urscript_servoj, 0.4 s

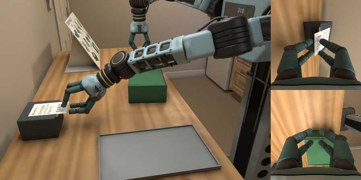R joints 114 49 -111 105 -75 84 60, 468 -203 1025, 0 0 -100, -99 14 0, 15, tips 19 -15 131, 19 16 131, -19 15 131, -19 -15 131. L joints 91 24 -115 62 -136 33 75, 766 175 964, 83 -3 -56, 56 -1 83, 15, tips 19 17 130, 19 -15 129, -19 -15 130, -19 15 130. Torso joints 709. Base. Camera 649 832 1322, -13 -89 -44, -99 16 -2
servoj([1.9942, 0.8530, -1.9324, 1.8287, -1.3175, 1.4712, 1.0507]) # right
rq_move(221) # right
set_thumb([0.019, -0.015, 0.131]) # right
set_index([0.019, 0.016, 0.131]) # right
set_middle([-0.019, 0.015, 0.131]) # right
set_ring([-0.019, -0.015, 0.131]) # right
servoj([1.5907, 0.4218, -1.9990, 1.0843, -2.3710, 0.5679, 1.3051]) # left
rq_move(220) # left
set_thumb([0.019, 0.017, 0.130]) # left
set_index([0.019, -0.015, 0.129]) # left
set_middle([-0.019, -0.015, 0.130]) # left
set_ring([-0.019, 0.015, 0.130]) # left
set_torso([0.709])
set_base([0.000, 0.000, 0.0000])

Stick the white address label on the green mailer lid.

servoj([1.9945, 0.8542, -1.9322, 1.8300, -1.3169, 1.4713, 1.0507]) # right
rq_move(222) # right
set_thumb([0.019, -0.016, 0.130]) # right
set_ring([-0.019, -0.015, 0.132]) # right
servoj([1.5673, 0.3608, -1.9944, 0.9620, -2.3079, 0.5301, 1.2388]) # left
rq_move(215) # left
set_thumb([0.019, 0.017, 0.131]) # left
set_index([0.019, -0.017, 0.131]) # left
set_middle([-0.019, -0.016, 0.131]) # left
set_ring([-0.019, 0.017, 0.131]) # left
set_base([0.000, 0.000, 0.0004])
